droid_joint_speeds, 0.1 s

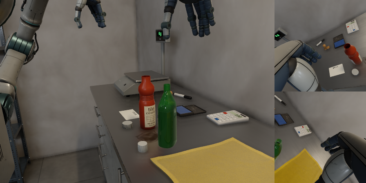R joints 153 3 43 52 -3 -85 34, 583 0 376, 0 0 -100, 93 37 0, 93, tips 15 -10 122, 21 103 119, 4 105 123, -13 105 119, -28 101 98. L joints 164 59 75 88 -18 -154 108, 395 331 423, 0 0 -100, -93 -37 0, 76, tips 15 -2 122, 21 -93 122, 4 -93 123, -12 -93 120, -28 -94 102. Torso joints 744. Camera 331 -469 374, 26 93 -26, 96 -28 -5

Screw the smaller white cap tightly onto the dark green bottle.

[0.02, 0.01, 0.00, 0.03, 0.00, 0.01, 0.00, 0.00, 0.000, 0.000, 0.000, 0.000, 0.000, 0.000, 0.000, 0.000, 0.000, 0.000, 0.000, 0.000, 0.000, 0.000, 0.000, -0.32, 0.24, 0.07, 0.77, -0.50, 0.62, 0.08, 0.40, 0.000, -0.015, -0.001, 0.000, 0.039, -0.005, 0.000, 0.025, -0.001, 0.000, 0.035, -0.002, 0.000, 0.024, 0.007, 0.001]
